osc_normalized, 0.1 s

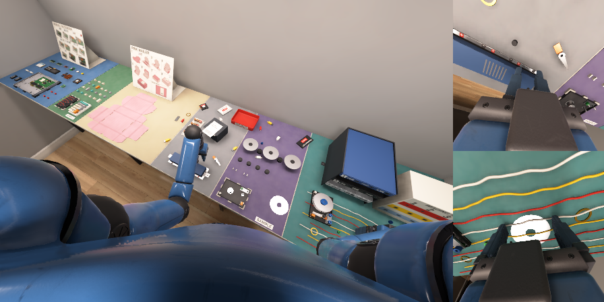R 215 -640 24, 0 0 -100, -38 -92 0, 94. L 492 212 74, 0 0 -100, -2 -100 0, 29. Base. Camera 98 9 821, 52 7 -85, 14 -99 0

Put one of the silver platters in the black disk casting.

[0.002, -0.001, -0.022, 0.000, 0.000, 0.000, -1.00, 0.000, 0.000, 0.000, 0.000, 0.000, 0.000, 0.37, 0.000, 0.000, 0.000]
